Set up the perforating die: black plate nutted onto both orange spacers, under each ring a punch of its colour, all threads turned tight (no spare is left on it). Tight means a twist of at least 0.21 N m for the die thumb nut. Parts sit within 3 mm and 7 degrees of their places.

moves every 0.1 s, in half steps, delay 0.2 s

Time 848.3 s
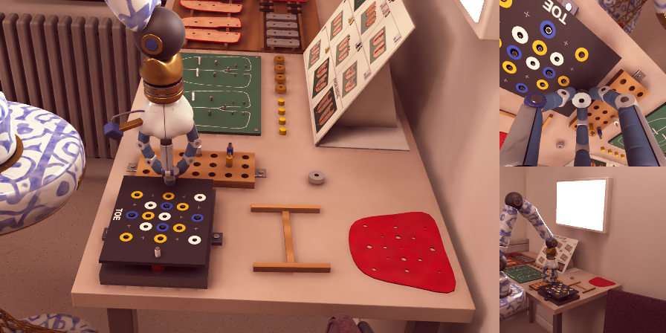C535 R471652465503600505492495600024t500479646i516509646m483509646e413530468

R500508500
hold
R500500500
hold
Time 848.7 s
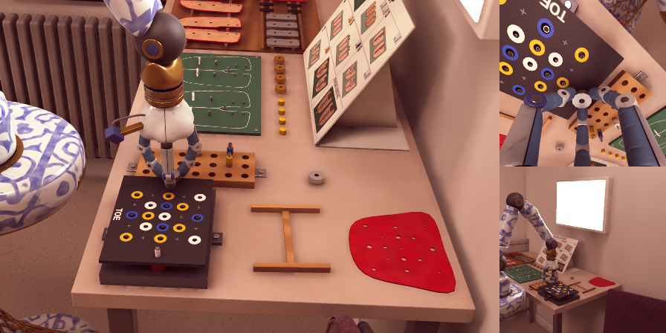C535 R471654465503600505492495600024t500480646i516510646m482509647e415531468

Ri490493496m511493495
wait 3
Rt500506498i493495497m508495497
Rt500502499i498499499m502499499
Rt500499500i501500500m499500500
Rt500499500i501501500m499501500
Rt500498500i502501500m499501500
Rt500497500i502501500m498501500
Rt500494500i507504500m494503500
Ri506503500m495503500
Rt500497501
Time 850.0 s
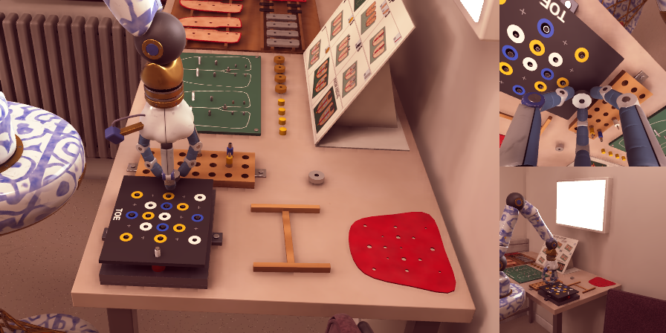C535 R471654465503600505492495600030t500476646i519511647m480511647e415531468

hold
R500500500498500500500
R500500498494500503500
R500498498491494505500
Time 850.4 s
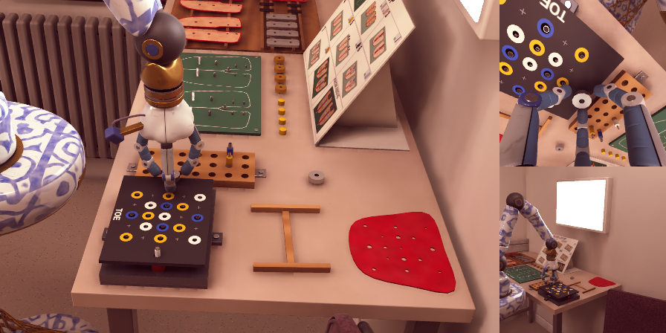C535 R471654465503600505492495600040t500472647i524514647m476514647e415531468

R502498500492474503500
R500500500496452501500
R500500500500434500500
R500500500500420500500
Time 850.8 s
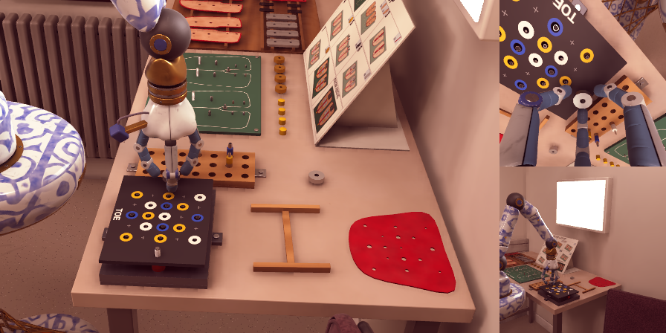C535 R471654464500600500479500598040t500472647i524514647m475514647e416531469

R500500500500414500500
R498500500500414500500
R500500500500416500500
R500500500500424500500
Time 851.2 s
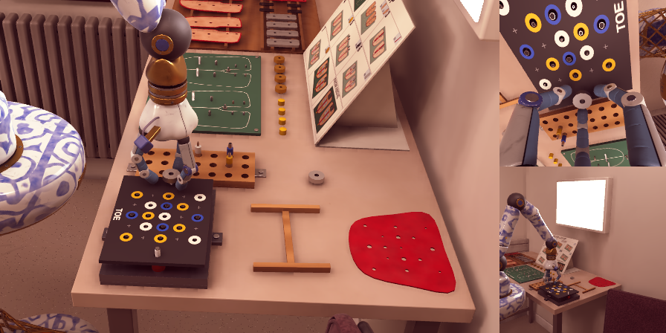C535 R471654464500600500428500569040t500472647i525514647m475514647e416531467

R500498500500452500500
hold
R500500500
hold
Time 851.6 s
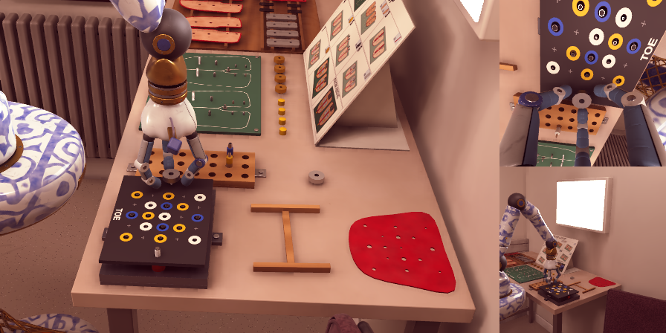C535 R471654464500600500405500531040t500472647i525514647m475514647e416531465

Rt500504500i496498500m504498500
R500500500500506500500t500506500i495497500m506497500
R500500500500512500500t500506500i495497500
R500498500500522500500t500506500i495497500m506497500
R500498500500536500500t500504500i495497500m506497500
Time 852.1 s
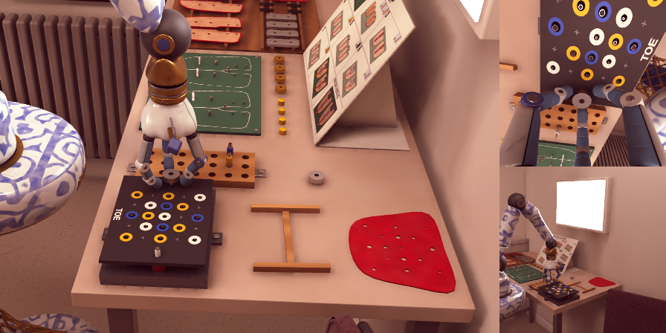C535 R471654464500600500406500533035t500475647i522513647m478512647e416531465

R500500500500558500500t500501499i495497499m501499499
R500500500500578500500i494497499
R500500500500592500500t500506498i494498498m506494497
R500500500500600500500t500510497i489495495m512492495
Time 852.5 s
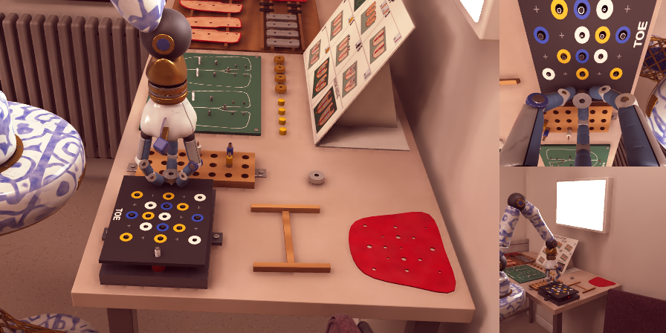C535 R471654464500600500418500558026t500479648i518509647m482512648e416531466

R502500500500604500500t500513495i485493492m517489492
R500500500500604500500i485493491
R500500500500604500500
R500500500500604500500i484494492
